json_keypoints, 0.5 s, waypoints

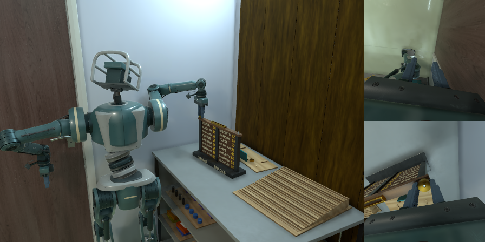R 237 -554 280, 0 0 -100, 100 9 0, 27. L 168 412 7, 1 1 -100, 100 -1 1, 36. Base. Camera -1613 217 918, 90 -31 -32, -33 -94 -1
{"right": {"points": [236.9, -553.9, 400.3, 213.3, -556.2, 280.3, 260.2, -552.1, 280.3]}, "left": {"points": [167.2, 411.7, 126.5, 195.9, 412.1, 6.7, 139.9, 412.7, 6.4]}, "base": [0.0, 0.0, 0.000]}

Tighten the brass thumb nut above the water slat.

{"right": {"points": [237.1, -553.6, 399.0, 206.2, -557.2, 279.0, 267.9, -550.4, 278.9]}, "left": {"points": [168.3, 410.6, 127.2, 197.0, 411.0, 7.3, 140.9, 411.6, 7.0]}, "base": [0.0, 0.1, 0.000]}
